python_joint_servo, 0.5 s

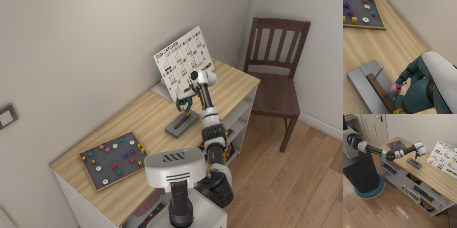R joints 62 49 51 65 -101 -51, 524 -555 916, -8 12 -99, 83 56 0, 7, tips 15 32 124, 15 62 125, 6 45 63, -10 42 56, -22 42 51. Torso joints 257. Base. Camera -230 302 2063, 49 -50 -72, -71 -70 0
arm.servo_j([1.074, 0.861, 0.898, 1.139, -1.754, -0.889])
arm.gripper.move(0.007)
arm.move_thumb(0.015, 0.032, 0.124)
arm.move_index(0.015, 0.062, 0.125)
arm.move_middle(0.006, 0.045, 0.063)
arm.move_ring(-0.010, 0.042, 0.056)
arm.move_little(-0.022, 0.042, 0.051)
torso.move(0.257)
base.move(0.000, 0.000, 0.000)

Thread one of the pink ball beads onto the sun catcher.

arm.servo_j([1.054, 0.857, 0.883, 1.141, -1.728, -0.909])
arm.gripper.move(0.014)
arm.move_thumb(0.015, 0.026, 0.124)
arm.move_index(0.015, 0.068, 0.125)
arm.move_ring(-0.010, 0.041, 0.056)
arm.move_little(-0.021, 0.041, 0.052)
